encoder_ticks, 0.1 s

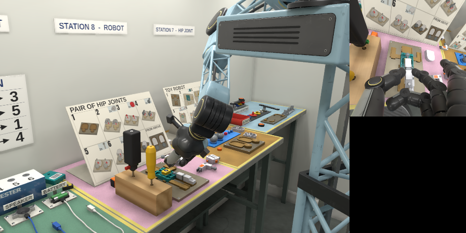R joints 9 100 35 138 12 -101 30, 419 209 116, 69 5 -72, 37 -88 30, 12, tips 0 -17 176, 30 90 178, 0 19 180, -30 -25 119. Torso joints 820. Camera -384 599 510, 87 -42 -27, -43 -90 1
2153,3180,2442,3612,2186,903,2387,12,0,-17,176,30,90,178,0,19,180,-30,-25,119,820

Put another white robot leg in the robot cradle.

2147,3208,2410,3586,2160,906,2402,0,0,-7,172,30,90,178,0,4,175,-30,-25,119,820
